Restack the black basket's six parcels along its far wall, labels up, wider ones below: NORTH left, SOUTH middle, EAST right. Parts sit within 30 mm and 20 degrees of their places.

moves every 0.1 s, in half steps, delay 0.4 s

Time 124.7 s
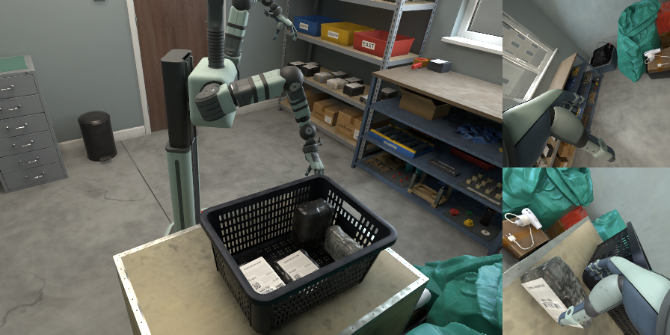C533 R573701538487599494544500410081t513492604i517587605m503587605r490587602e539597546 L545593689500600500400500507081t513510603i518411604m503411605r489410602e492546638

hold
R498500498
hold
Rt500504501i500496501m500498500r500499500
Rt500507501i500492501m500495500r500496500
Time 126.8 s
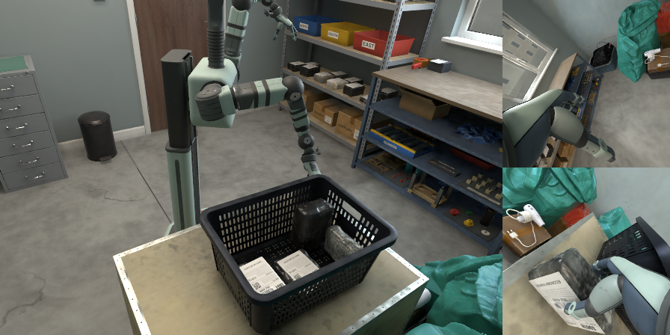C533 R573712537487599494545500410052t513505605i518570606m504570605r490572602e541607548 L545593688500600500400500507081t513510603i518411604m503411605r489410602e492546638

R497436496506500499500
R495408495510498500500
R491392496515494503500
R489380494519492505500
R487374494521492504500
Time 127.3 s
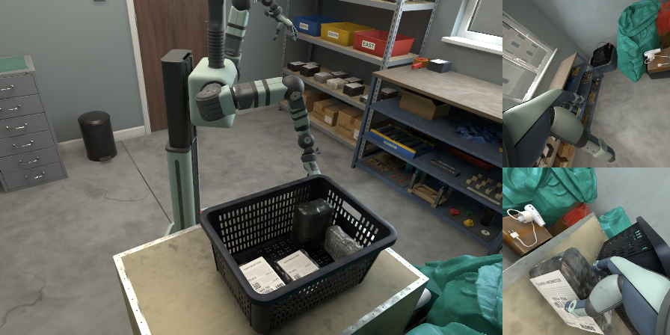C533 R573711537487599495545501411048t514508605i517569605m504569605r490569602e541604547 L545593689500600500400500507081t513510603i518411604m503411605r489410602e492546638

R487374494523494504500
R487374494523492504500
R486376492523492504500
R488380488522490506500
R487394476520486508500
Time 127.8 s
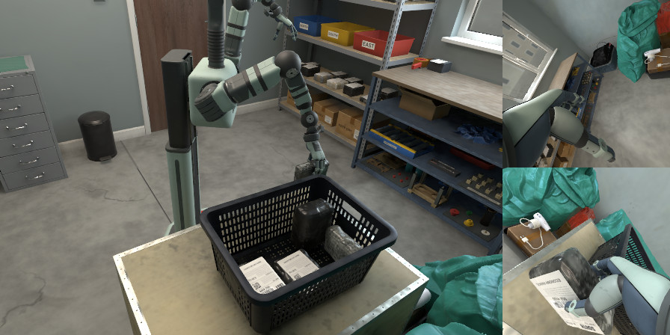C533 R571683537485599508549515414048t514508605i517569605m503569605r490569602e532579533 L545593688500600500400500507081t513510603i518411604m503411605r489410602e492546638

R490410457516480509500t499529494
R489436431510470512500
R489456410505462517500e469498455
R490474392500456520500
R490484382498452521500
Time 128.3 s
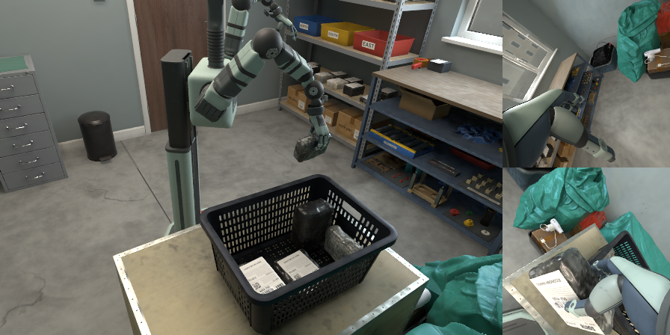C533 R568655536480595525554532422048t514508605i517569605m503569605r490569602e513560517 L545593688500600500400500507081t513510603i518411604m503411605r489410602e492546638

R489490378498450521500
R488490380498450521500
R488490380498450521500
R488490382498448521500
R488490382496448521500
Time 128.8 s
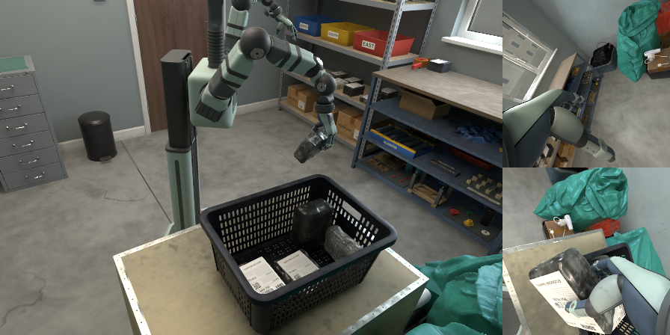C533 R565642512457588520571546447048t513508605i517569605m503569605r489569602e505559506 L545593688500600500400500507081t513510603i518411604m503411605r489410602e492546638

R486490383496448521500
R486490383498450521500
R487494386498450521500
R487510397497454519500
R490530412499458516500
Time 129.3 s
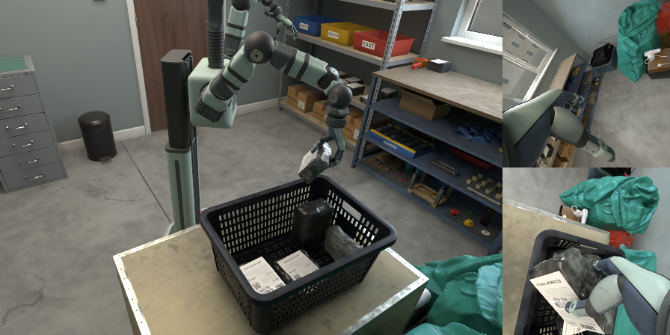C533 R562640483440580498578558477048t513508605i517569605m503569605r489569602e509562505 L545593688500600500400500507081t513510603i518411604m503411605r489410602e492546638

R491556432501466514500
R495580452500472510500
R496602468501476508500
R498614480503480507500
R499620486503482507500
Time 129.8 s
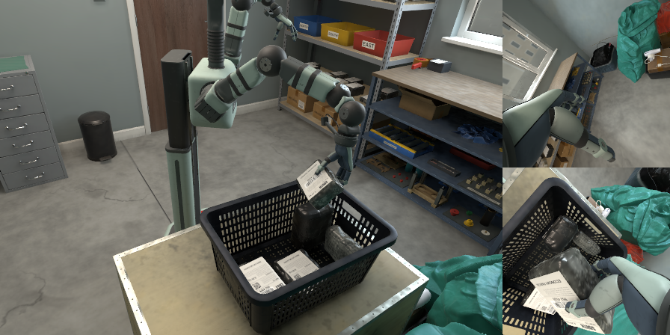C533 R559642451434568467569572510048t513508605i517569605m503569605r489569602e518571503 L545593688500600500400500507081t513510603i518411604m503411605r489410602e492546638

R500618488501484508500
R498612490498486511500
R499602492495490515500
R499582496493494518500
R498562502491496516500
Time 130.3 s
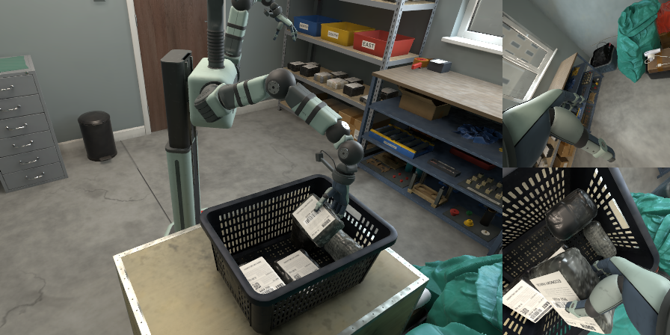C533 R559665442437563456559577524048t513508605i517569605m503569605r489569602e526587496 L545593688500600500400500507081t513510603i518411604m503411605r489410602e492546638

R499538504492498512500
R497522505493500507500
hold
R496500503498500502500
hold
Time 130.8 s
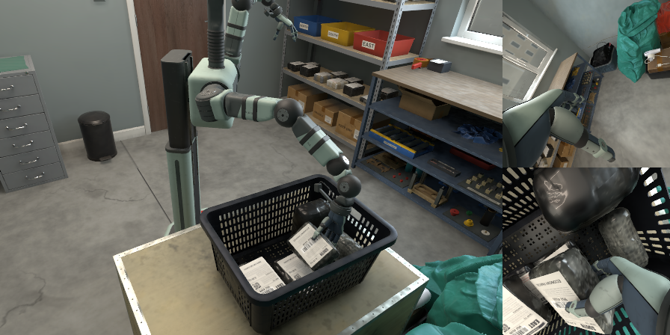C533 R559691439434554448547584527048t513508605i517569605m503569605r489569602e534609496 L545593688500600500400500507081t513510603i518411604m503411605r489410602e492546638

hold
hold
hold
hold
R497494505
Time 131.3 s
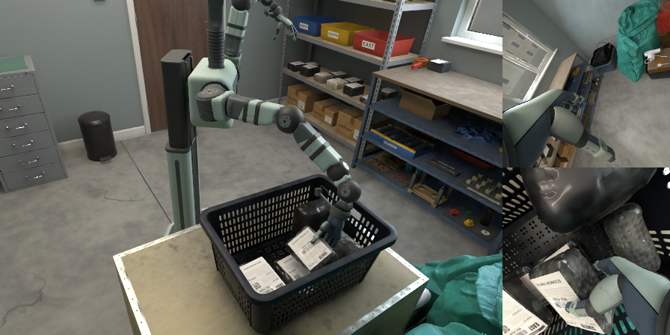C533 R559696439431548446542588524048t513508605i517569605m503569605r489569602e535614498 L545593688500600500400500507081t513510603i518411604m503411605r489410602e492546638

hold
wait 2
R495520497497500507500
R493542493494498511500
R491548496496498511500
R496534499497498505500
